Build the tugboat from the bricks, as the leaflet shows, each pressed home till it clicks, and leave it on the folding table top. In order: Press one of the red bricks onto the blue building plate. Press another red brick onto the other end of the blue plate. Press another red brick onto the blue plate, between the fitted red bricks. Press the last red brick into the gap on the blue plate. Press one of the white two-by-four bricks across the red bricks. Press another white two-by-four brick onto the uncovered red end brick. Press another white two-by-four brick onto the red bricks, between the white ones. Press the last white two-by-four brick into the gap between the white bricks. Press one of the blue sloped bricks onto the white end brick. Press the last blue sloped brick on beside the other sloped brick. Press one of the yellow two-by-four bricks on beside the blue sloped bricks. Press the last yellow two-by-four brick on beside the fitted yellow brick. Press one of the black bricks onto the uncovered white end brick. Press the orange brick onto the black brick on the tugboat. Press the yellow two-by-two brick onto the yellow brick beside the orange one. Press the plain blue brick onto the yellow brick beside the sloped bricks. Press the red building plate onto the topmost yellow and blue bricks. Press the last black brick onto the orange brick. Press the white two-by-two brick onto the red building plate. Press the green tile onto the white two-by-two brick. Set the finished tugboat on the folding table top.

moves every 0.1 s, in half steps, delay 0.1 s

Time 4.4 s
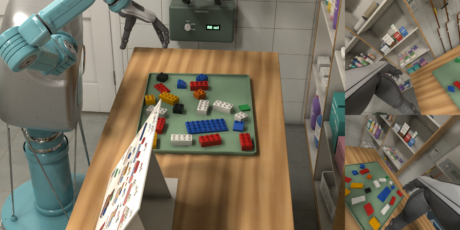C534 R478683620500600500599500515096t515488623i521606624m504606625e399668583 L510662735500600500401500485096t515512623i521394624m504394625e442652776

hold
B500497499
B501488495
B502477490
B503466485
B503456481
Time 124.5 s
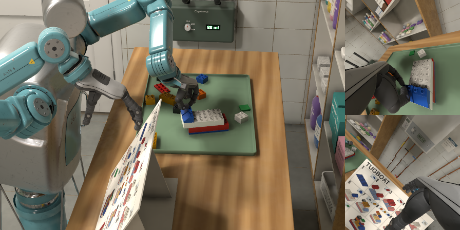C534 R466683521500600500600500492096t515488623i521606624m504606625e380668503 L510746635504600498441501419000t518464606i519444608m506455563e484675683

L499514498514498493500
L497518497522500487500
L497520497522500487500
L498522500516500494500
L500520502506500501500
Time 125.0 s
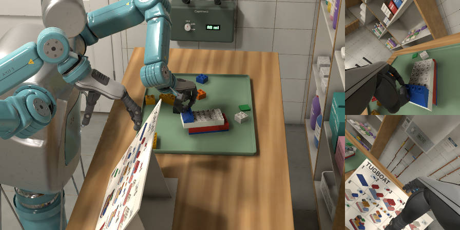C534 R465683520500600500600500492096t515488623i521606624m504606625e380668503 L510747635512599512443517420000t518463604i519443607m506455563e483675675

L501518504497500505500
L501514504489500510500
L501508502485500511500
L501502502483500510500
L501498502483500510500e499494531
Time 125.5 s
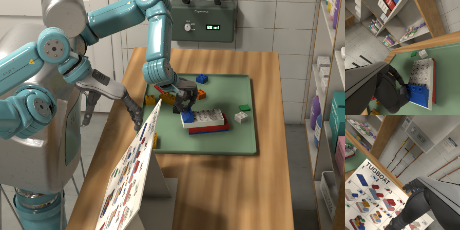C534 R466683521500600500600500492096t515488623i521606624m504606625e380668503 L510747635506600503442506419000t518464605i519444607m506455563e484675680

L502498500
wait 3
Lt500495498i500504498
Lt500498499i500501499
Lt500501500i500499500
Lt500502500i500498500
Lt500503500i500498500
Lt500506501i499494500m500501503
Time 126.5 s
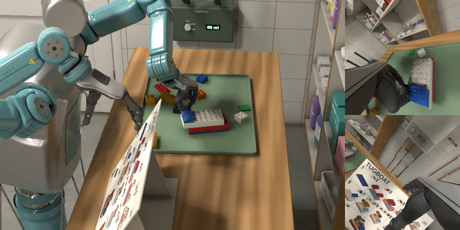C534 R466683521500600500600500492096t515488623i521606624m504606625e380668503 L510747635503600499442501418000t518464606i519444608m506455563e483674682

Lt500509501i499490500m500501506
Lt500507500
Lt500505500i499494500m500500506
Lm500500505
L500498502m500500505
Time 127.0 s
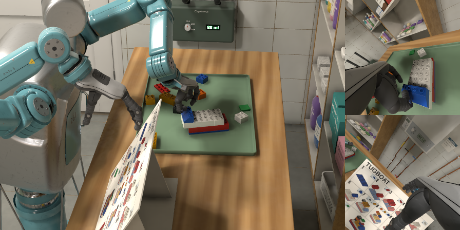C534 R466683521500600500600500492096t515488623i521606624m504606625e380668503 L510747635503600499442501418014t517474606i518433608m506456570e483674682

L495484513500502500500
L487472528
L474484556500502502500
L465504580501502504500
L461516594501504504500
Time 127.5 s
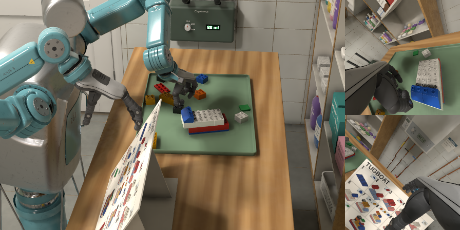C534 R465683520500600500600500492096t515488623i521606624m504606625e380668503 L507743641503600499441501419015t518474607i517432608m506456574e482672689

L459518595501504502500
L459518593501504502500e472502584
L463518588
L470522567501502502500
L480524540
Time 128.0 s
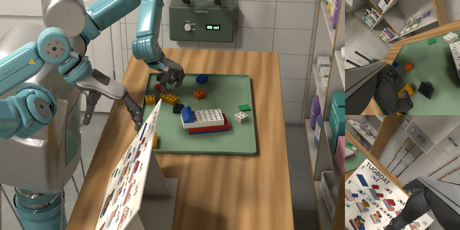C534 R466683521500600500600500492096t515488623i521606624m504606625e380668503 L496748666501600499438500421015t518474607i517432608m506456574e476672713

L491516519
hold
hold
hold
hold
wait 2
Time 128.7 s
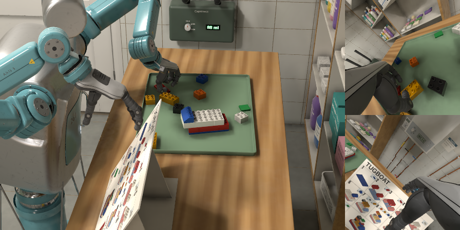C534 R466683521500600500600500492096t515488623i521606624m504606625e380668503 L494751672500600500438500422015t518474607i517432608m506456574e474675718

L502516500
L502530500502500500500
L500532502
L500524502
L500516500
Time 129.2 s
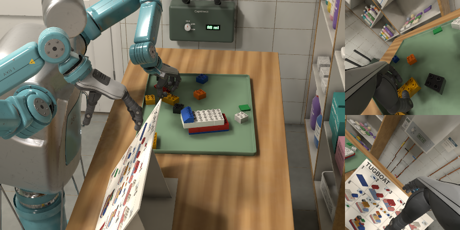C534 R466683520500600500600500492096t515488623i521606624m504606625e380668503 L494756672500600501438500422015t518474607i517432608m506456574e476677717

L500510500
hold
L500502500
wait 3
Lt500495500i500505500
hold
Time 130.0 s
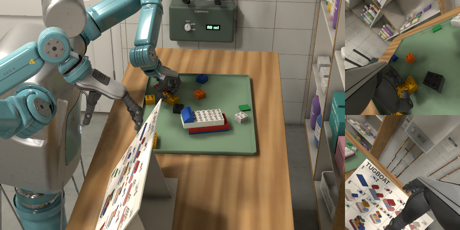C534 R466683521500600500600500492096t515488623i521606624m504606625e380668503 L494758672500600500438500422015t518474607i517432608m506456574e477679716

hold
Lt500501499i500501499
Lt500499498i501503498m500500499
Lt500497498i501505498m500500497
Lt500495498i501505498
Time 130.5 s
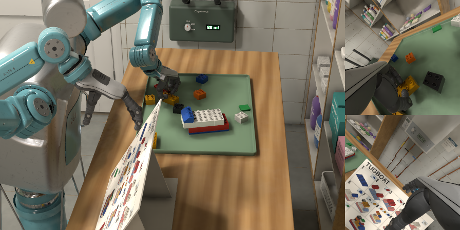C534 R466683521500600500600500492096t515488623i521606624m504606625e380668503 L494758672500600500438500422010t517471606i518437607m506456574e477679716

Lt500497501i500503501m500500501
Lt500499500i500501500
Lt500497499i500503499m499500500
Lt501495498i501504498m500500497
hold
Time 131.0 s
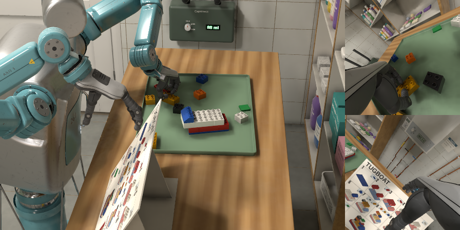C534 R466683521500600500600500492096t515488623i521606624m504606625e380668503 L494758672500600500438500422008t517470606i518438607m506456573e477679716

Lm500500497
Lm500500497
Lt500496498m500500497
hold
L502498500m500500497
L502492500
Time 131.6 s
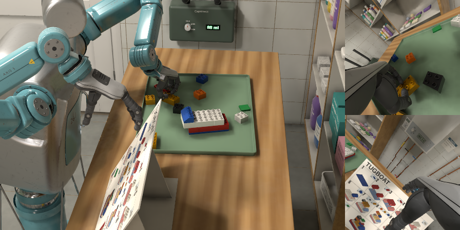C534 R465683521500600500600500492096t515488623i521606624m504606625e380668503 L494758672500600500438500422007t518469606i518438607m506456567e477679716

L503480495500502500500
L507464487500508500500m500499497
L518454469500516500500e490466489
L529452449500526500500
L536456435500534500500
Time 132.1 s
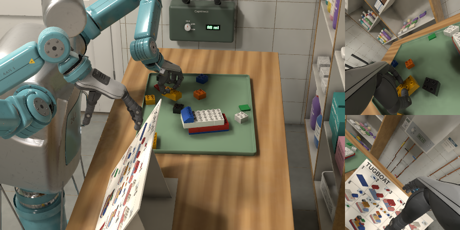C534 R465683521500600500600500492096t515488623i521606624m504606625e380668503 L498749666500600501429500429008t517469606i518437608m506455563e475673714

L539462431500538500500
L539466433500538500500
L539466433498538500500
L539470431498538500500
L539478431500536500500e507492469
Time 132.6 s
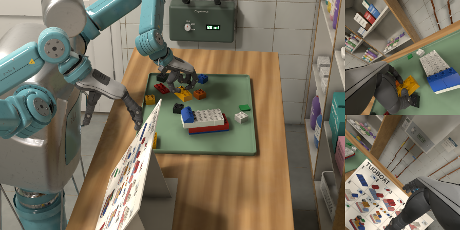C534 R466683521500600500600500492096t515488623i521606624m504606625e380668503 L508739647500600500409500458008t517469606i518437608m506455563e477670706

L539486433500536500500
L537490433499536498500
L532498444499532498500
L524508458500524500500
L514512475500514500500
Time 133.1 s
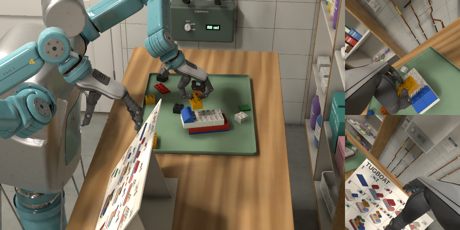C534 R466683521500600500600500492096t515488623i521606624m504606625e380668503 L516737633500600501401500484008t517469606i518437608m506455563e480671699

hold
hold
L500500500498500500500
L500500500
hold
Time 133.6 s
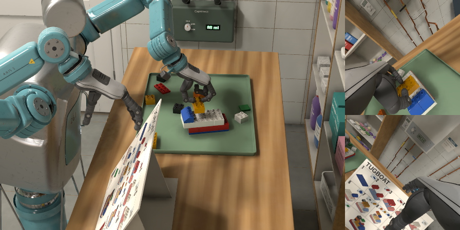C534 R466683521500600500600500492096t515488623i521606624m504606625e380668503 L518739630500600500401500488008t517469606i518437608m506455563e481673698

hold
hold
L500512500500498500500
L500522500500496500500
L500526500
L498522500
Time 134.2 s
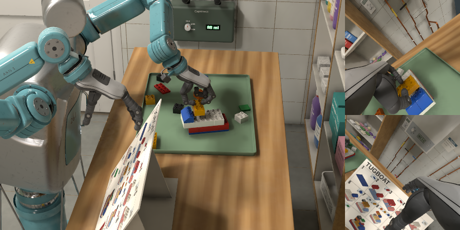C534 R466683521500600500600500492096t515488623i521606624m504606625e380668503 L517742630500600500401500486008t517469606i518437608m506455563e482674697

L498516500
L498512500
L498512500
L498512500e499496496
Le499496496
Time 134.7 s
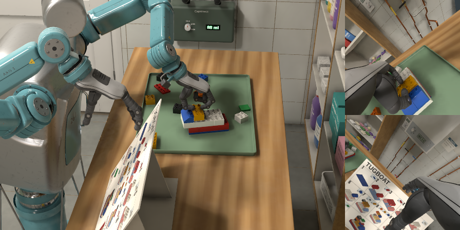C534 R466683521500600500600500492096t515488623i521606624m504606625e380668503 L517746630500600500401500487008t518469606i518437608m506455563e483676696

hold
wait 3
Lt500498499i500503499
L500498500t500500499i500501500
L500496500t500501500i500499500
L500492500t500502500i500498500
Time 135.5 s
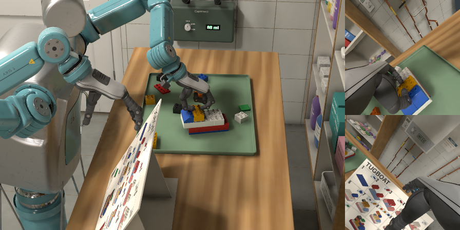C534 R466683521500600500600500492096t515488623i521606624m504606625e380668503 L517746630500600500401500487008t517469606i518437608m506455563e483675696

Lt500502500
Li500498500m500501503
Lm500500506
Lm500500506
Lt500497500i500503500m500500509
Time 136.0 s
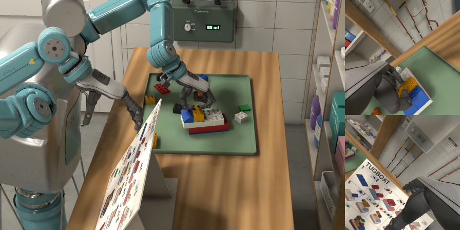C534 R466683521500600500600500492096t515488623i521606624m504606625e380668503 L517745630500600500401500486011t517471606i518435608m506456566e482675696

L501498502501500496500t500495500i500505500
L501498502501500494500
Li500505500
L502500500i500505500
L502506500t500499500i501505500
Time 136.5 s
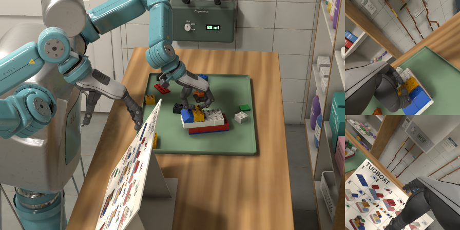C534 R466683521500600500600500492096t515488623i521606624m504606625e380668503 L517745630503600501401503486003t518467606i518440608m506456574e482675696

L500512502t500498500i501505500
L498520501t500497500i501505500
L497528503502500500500t500497501i500505500
L497534503502500499500t500497501
L496534501
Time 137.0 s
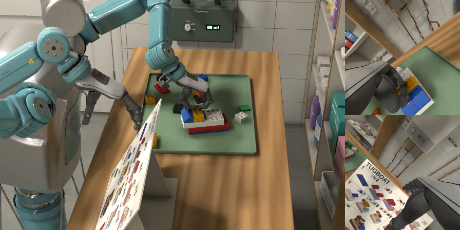C534 R465683521500600500600500492096t515488623i521606624m504606625e380668503 L517746631504600501401505486000t517463605i519447607m506456574e483676696

L497532503502500509500t500499502
L497530503500500518500t500499502
L497522503499500512500
L496510501500502498500t500498502i500501502
L496500499501500494500
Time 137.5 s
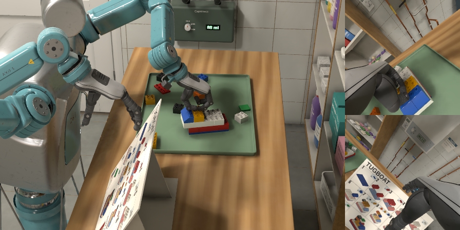C534 R465683521500600500600500492096t515488623i521606624m504606625e380668503 L518747631500600500401500486000t517461605i519448606m506456574e483677697

L498494500501500496500t500497501e495486497
L500494500t501500500i500501500e497492497
Lt501497498i501504497m500500498e498496500
L500498500t501494497i501507496m500500497
Lt501493496i502508495m500500497
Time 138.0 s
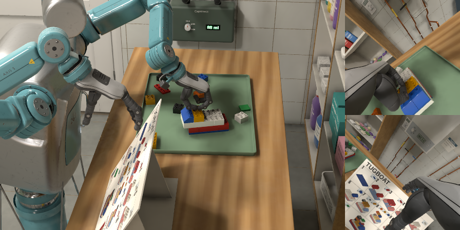C534 R465683521500600500600500492096t515488623i521606624m504606625e380668503 L517746631503600501401503487000t518460606i519448608m506456574e483675696

Li501506496m500500498
L500496500t500498498i500501498
L499490498t500507500i499491500m500500502
L488478491500502500500t500513501i498484501
L471472483500504500500i498485501
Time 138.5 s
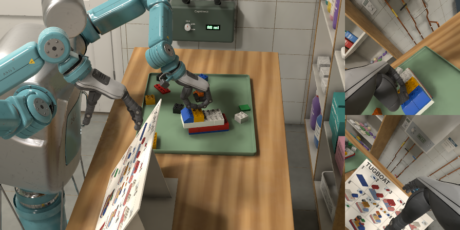C534 R466683521500600500600500492096t515488623i521606624m504606625e380668503 L517744630503600501401503487000t517460605i519448607m506456571e482674696

L444488468500506502500t500510502m500500502
L422510455499510504500t500505500
L410524448499512504500e501490445
L408526445500512502500e499490434
L410524448501510502500
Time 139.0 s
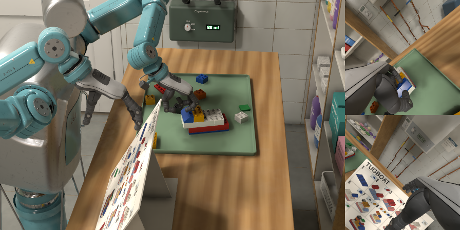C534 R466683521500600500600500492096t515488623i521606624m504606625e380668503 L501743621502600500400502494014t518474607i517433608m506456574e482671689

L415526451501510504500
L435528462499508504500
L457528475500506502500
L480518489
hold
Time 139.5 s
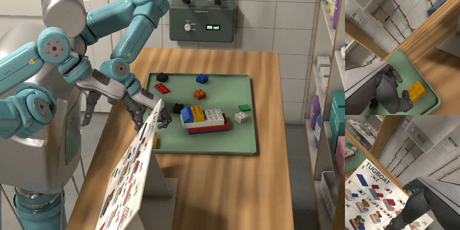C534 R465683521500600500600500492096t515488623i521606624m504606625e380668503 L482750610500600500400500501015t518474606i517433608m506456574e482673672

hold
hold
L500500498
hold
L500500500
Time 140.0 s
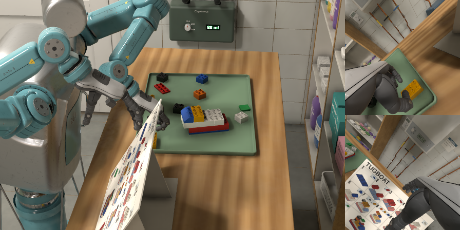C534 R466683521500600500600500492096t515488623i521606624m504606625e380668503 L482751610500600500400500502015t518474606i517433608m506456574e482673672

hold
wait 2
L502514500
L502528500
L500532500
L500526500
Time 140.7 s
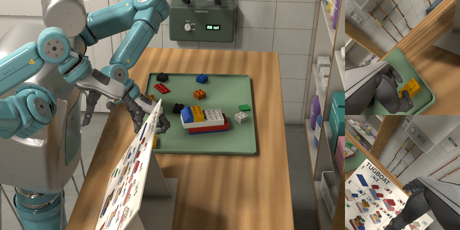C534 R466683521500600500600500492096t515488623i521606624m504606625e380668503 L482755610500600500400500502015t518474606i517433608m506456574e483675671

L500516500
L500510500
hold
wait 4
Lt500495500i501505500
hold
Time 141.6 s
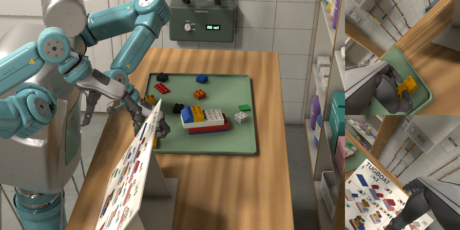C534 R466683521500600500600500492096t515488623i521606624m504606625e380668503 L482758610500600500400500502015t518474606i517433608m506456574e483677670

Li501505500
Li500505500
Lt500498500i500505500
Lt500502499i500501499
L500502502t500499498i501503498m500500498
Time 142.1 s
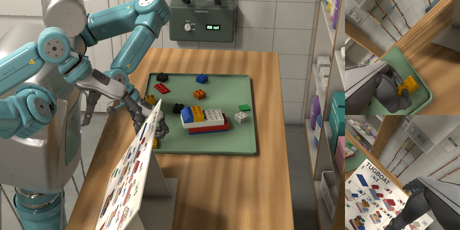C534 R466683521500600500600500492096t515488623i521606624m504606625e380668503 L482758610500600500400500502008t517470607i518438609m506456574e483677670

Lt500498498i501503497m500500497
Lt500498499i500502499
Lt500498499i500503499m500500497
Lm500500497
Lm500500497
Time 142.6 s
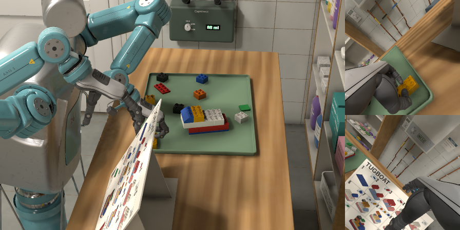C534 R466683521500600500600500492096t515488623i521606624m504606625e380668503 L482758610500600500400500502008t518470606i518438608m507456571e483677670

L500498500m500500497
L500492500
L506480501e494482509
L517464508500498500500
L537452519500496500500
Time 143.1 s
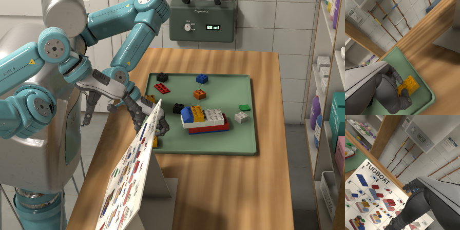C534 R466683520500600500600500492096t515488623i521606624m504606625e380668503 L483754611500600500400500501008t518470606i518438608m507456567e482674672

L559446528500494500500
L576442537500494500500
L579442539500494500500
L582452542500492498500e491488555
L588470544500492498500e493496546
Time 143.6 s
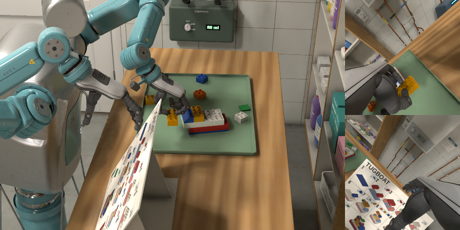C534 R466683521500600500600500492096t515488623i521606624m504606625e380668503 L500741619500600500400500496008t518470606i518438608m507456567e482671686

L592484545500492500500
L594492545500492500500
L581500540500492498500
L557508530500494498500
L533510518m500500499
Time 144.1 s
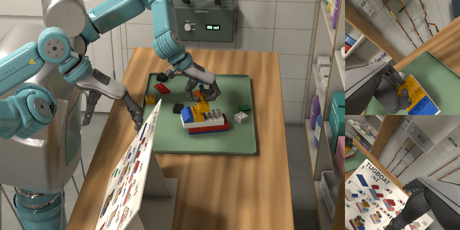C534 R466683521500600500600500492096t515488623i521606624m504606625e380668503 L524738631500600500401500489008t518470606i518438608m507456567e482674698

L515506508
hold
hold
hold
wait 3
L498512500
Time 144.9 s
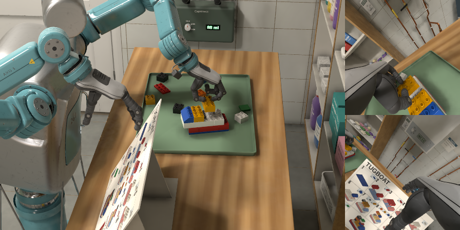C534 R466683521500600500600500492096t515488623i521606624m504606625e380668503 L526739632500600500401500488008t518470606i518438608m507456566e482675698

L498524500499498498500
L498526500e503504497
L498522500
L498516500
L498514500
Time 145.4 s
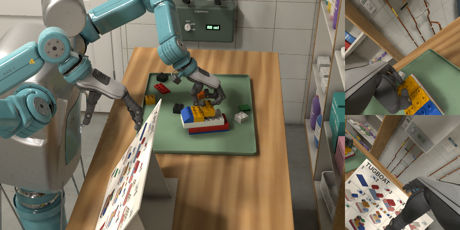C534 R466683521500600500600500492096t515488623i521606624m504606625e380668503 L525743631502600500401502487008t518470606i518438608m507456566e483676698

L498512500
L498510500
L500506500
hold
L500502500
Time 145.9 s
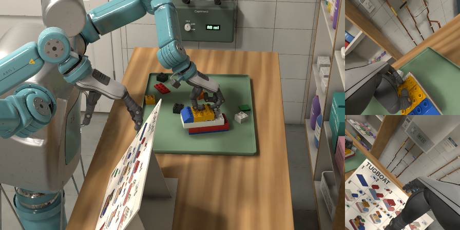C534 R466683521500600500600500492096t515488623i521606624m504606625e380668503 L525746631502600500401502487008t518470606i518438608m507456566e483677697

Lt500499500i501504498
Li501505498
Lt500498499i501505497m500499499
Lt500497499i501506497m500499498
hold
Li501505498
Lt500499499i500502499m500500501
L500498500t500501500i500499500
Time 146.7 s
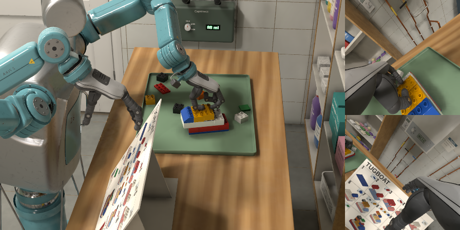C534 R465683521500600500600500492096t515488623i521606624m504606625e380668503 L525746631501600500401501488008t518470607i518438608m507455565e483677697

L500494500t500502500i500498500
L500492500t500503500
L500494500t500501500i500497500m500501502
Lm500501505
Lm500500506
Lm500500506
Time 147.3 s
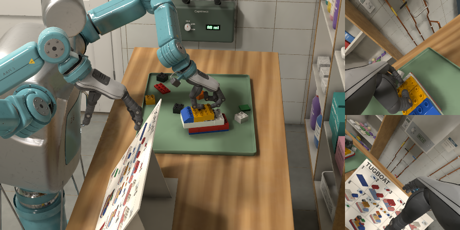C534 R466683521500600500600500492096t515488623i521606624m504606625e380668503 L525745631501600500401501487011t518472607i518435608m507456568e483677697

Lt500497500i500503500m500500504
L502498500500500498500t500495500i500505500
L501498502501500496500i500505500
Li501505500
Lt500498500i501505500
